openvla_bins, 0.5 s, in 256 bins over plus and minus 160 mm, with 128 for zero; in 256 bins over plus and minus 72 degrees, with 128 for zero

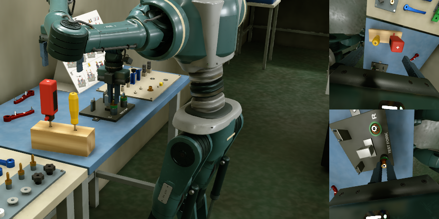R -188 -36 1793, -4 92 39, 93 18 -32, 14. L -311 -136 1472, -4 92 39, -93 -17 32, 110. Base. Camera 734, 4 -92 -39

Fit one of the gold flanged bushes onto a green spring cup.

128 128 128 128 128 128 58 128 128 128 128 128 128 255 128 128 128
